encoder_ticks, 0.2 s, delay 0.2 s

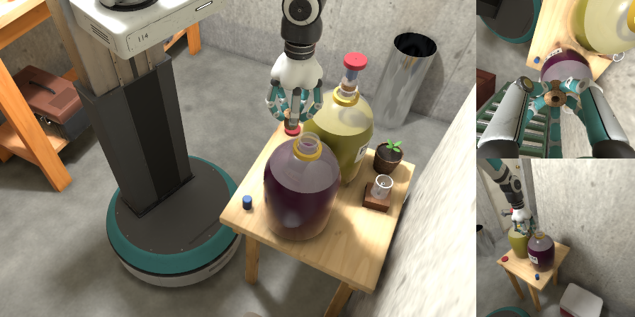R joints -15 23 123 -13 31 39, 498 92 339, 9 -9 -99, 97 -21 11, 32, tips 0 -24 146, 23 -7 147, 14 19 146, -15 20 147, -23 -8 147. Torso joints 866. Base. Camera 863 -427 964, -45 43 -78, 70 71 -1
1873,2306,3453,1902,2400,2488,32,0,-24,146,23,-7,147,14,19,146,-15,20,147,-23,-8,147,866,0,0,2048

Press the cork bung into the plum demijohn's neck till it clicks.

1912,2338,3329,1936,2491,2394,18,0,-17,143,11,-5,142,9,11,142,-8,10,142,-13,-3,142,866,0,0,2048
